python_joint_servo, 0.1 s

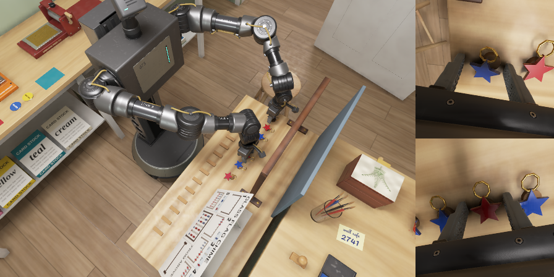R joints 86 -14 -108 39 -72 4 -34, 636 17 15, 14 0 -99, -1 -100 0, 54. L joints 96 23 -126 70 -59 16 -47, 625 284 14, 1 0 -100, -12 -99 0, 60. Torso joints 674. Base. Camera 767 -461 1143, -28 35 -90, 80 59 -2
right.servo_j([1.503, -0.240, -1.876, 0.684, -1.254, 0.067, -0.596])
right.gripper.move(0.054)
left.servo_j([1.681, 0.396, -2.200, 1.222, -1.038, 0.283, -0.818])
left.gripper.move(0.060)
torso.move(0.674)
base.move(0.000, 0.000, 0.000)

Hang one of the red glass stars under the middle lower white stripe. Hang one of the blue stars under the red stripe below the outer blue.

right.servo_j([1.503, -0.241, -1.878, 0.678, -1.253, 0.070, -0.599])
left.servo_j([1.680, 0.394, -2.201, 1.215, -1.038, 0.286, -0.820])
